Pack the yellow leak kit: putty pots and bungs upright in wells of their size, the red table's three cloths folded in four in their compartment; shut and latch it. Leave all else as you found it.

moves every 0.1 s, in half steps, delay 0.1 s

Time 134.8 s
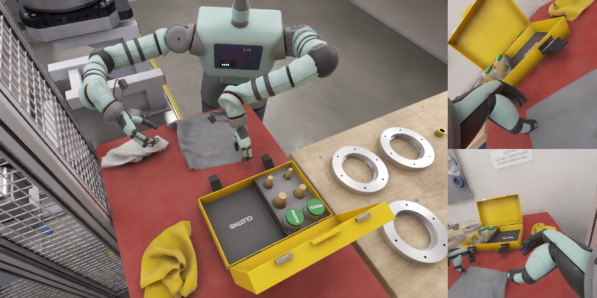C554 R451658384581557514517500401040t513513604i518566605m504566605e390653469 L520692390500600500450500586036t512485605i518436605m504436605e574613419

hold
L502498501
L500502500
L499506502
L499508502
L500510500
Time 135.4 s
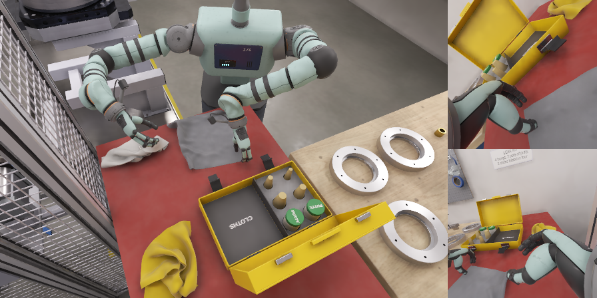C554 R451658384581557514517500401040t513513604i518566605m504566605e390653469 L520693390500600500450500586036t512485605i518436605m504436605e574614419

L502508501
L502506501
hold
L501500503
Lt501500500
hold
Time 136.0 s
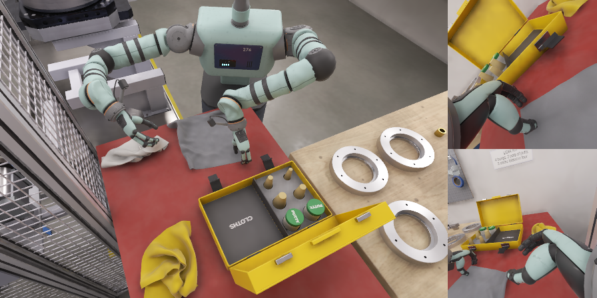C554 R451658384581557514517500401040t513513604i518566605m504566605e390653469 L520695390500600500450500587036t512485604i518436605m504436605e573615418

hold
Lt501495500i500505500m500504500
hold
Li500505500m500504500
Lt500495500i500505500m500504500
Li500505500m500504500
Lt500495500i500505500m500504500
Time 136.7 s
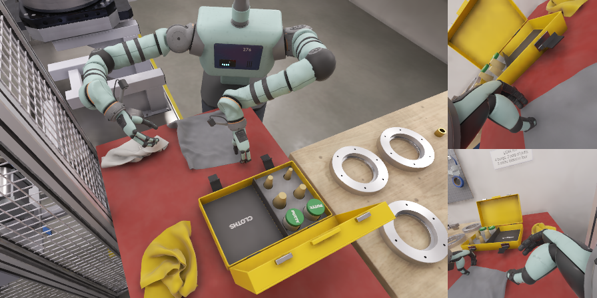C554 R451658384581557514517500401040t513513604i518566605m504566605e390653469 L520695390500600500450500587026t513481605i518443605m504442605e573615418

Lt500495500i500505500m500505500
Lt500495500i500505500
Lt500495500i500505500m500505500
Lt500494500i500505500m500505500
Lt500494500i500506500m500505500
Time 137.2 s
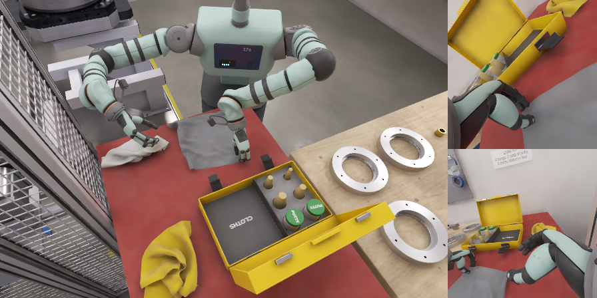C554 R451658384581557514517500401040t513513604i518566605m504566605e390653469 L520695390500600500450500587014t512476605i518450606m504448605e573615418

Lt500494500i500506500m500505500
L502500501t500494500i500506500m500505500
Lt500493499i500506499m500505500
Lt501493499i500506498m500505500
Lt501493500i500506498m500505500
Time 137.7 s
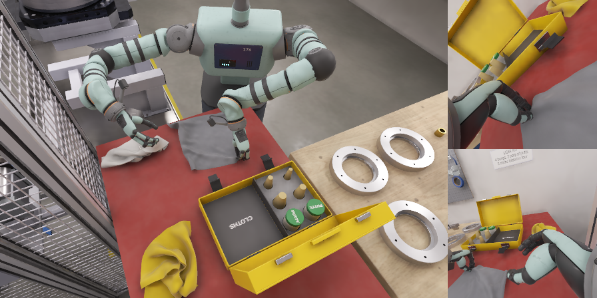C554 R451658384581557514517500401040t513513604i518566605m504566605e390653469 L520695389500600500450500587000t512469605i518457606m504455606e573615418

Lt501498500m500506500
Lm500506499
Lt501490497i499503499m500504498
Lt501484495i499505498m500505497
Lt502479493i498508496m501506496
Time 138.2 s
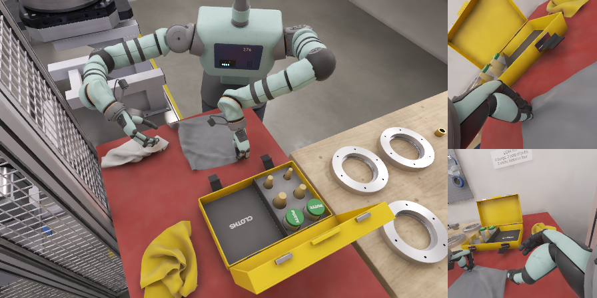C554 R451658384581557514517500401040t513513604i518566605m504566605e390653469 L520695389500600500450500587000t512468606i518460605m503458606e573615418

hold
hold
hold
Lm500504498
hold
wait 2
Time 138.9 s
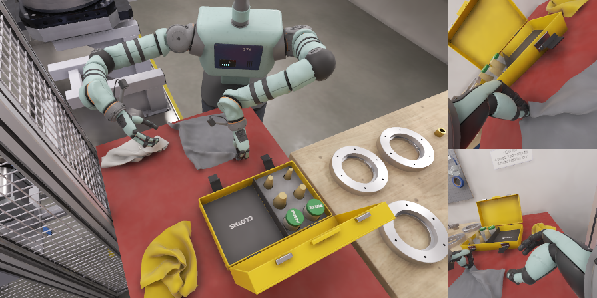C554 R451658384581557514517500401040t513513604i518566605m504566605e390653469 L519695389500600500450500587000t510462604i516460605m504460605e573615418

L503494503
L503488503
L502480501t504486495
L501474503
L501468503
L503466503
